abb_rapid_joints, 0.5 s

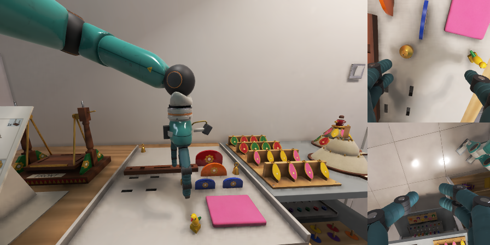R joints 5 146 -4 104 -35 70 56, 363 -407 327, 1 1 -100, -65 76 0, 29, tips 0 -24 145, 12 23 146, -12 23 147. L joints 90 82 -94 124 -93 66 -63, 374 282 86, 1 -1 -100, -54 -84 0, 106, tips 0 62 146, 12 -61 147, -12 -61 147. Torso joints 477. Base. Head 46 11. Camera 173 67 285, 68 70 -20, 72 -70 0
T_ROB_R: MoveAbsJ [4.9,146.1,-4.1,103.9,-34.9,70.5,55.6], vmax, fine, tool0;
T_ROB_R: g_MoveTo 29.4;
T_ROB_R: Set_thumb [0.0,-23.7,145.3];
T_ROB_R: Set_index [11.5,22.7,146.3];
T_ROB_R: Set_middle [-11.5,22.9,146.7];
T_ROB_L: MoveAbsJ [89.7,82.3,-94.2,123.5,-92.6,65.7,-62.7], vmax, fine, tool0;
T_ROB_L: g_MoveTo 106.0;
T_ROB_L: Set_thumb [0.0,62.3,145.8];
T_ROB_L: Set_index [11.5,-60.7,146.7];
T_ROB_L: Set_middle [-11.5,-60.8,146.5];
Set_torso [476.8];
Set_base [0.0,0.0,0.0];
Set_head [45.7,11.5];

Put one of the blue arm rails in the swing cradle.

T_ROB_R: MoveAbsJ [5.3,146.1,-4.2,104.0,-34.9,70.5,55.6], vmax, fine, tool0;
T_ROB_R: g_MoveTo 29.8;
T_ROB_R: Set_thumb [0.0,-23.9,145.6];
T_ROB_R: Set_index [11.5,23.0,146.4];
T_ROB_R: Set_middle [-11.5,23.3,146.8];
T_ROB_L: MoveAbsJ [92.3,75.3,-94.8,122.2,-98.1,70.9,-94.9], vmax, fine, tool0;
T_ROB_L: g_MoveTo 73.0;
T_ROB_L: Set_thumb [0.0,48.0,145.8];
T_ROB_L: Set_index [11.5,-42.9,146.7];
T_ROB_L: Set_middle [-11.5,-42.6,146.5];
Set_base [-0.2,0.1,0.0];
Set_head [45.6,11.5];
